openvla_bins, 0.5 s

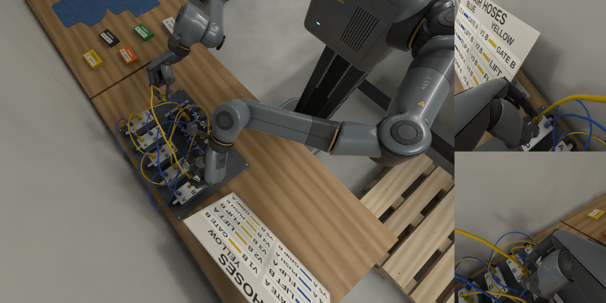R -199 -179 657, 1 88 48, -95 -14 27, 0, tips 17 36 123, 25 59 125, 6 45 63, -14 42 56. L -100 72 604, -67 26 70, -31 -95 6, 0, tips 16 -36 122, 24 -57 124, 6 -45 64, -14 -43 57. Base. Camera 754, -5 -34 -94

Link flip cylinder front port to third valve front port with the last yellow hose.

126 129 128 128 128 128 0 128 128 128 128 128 128 128 128 128 128 128 128 128 147 172 128 129 126 0 128 128 128 128 128 128 128 128 128 128 128 128 128 128 128
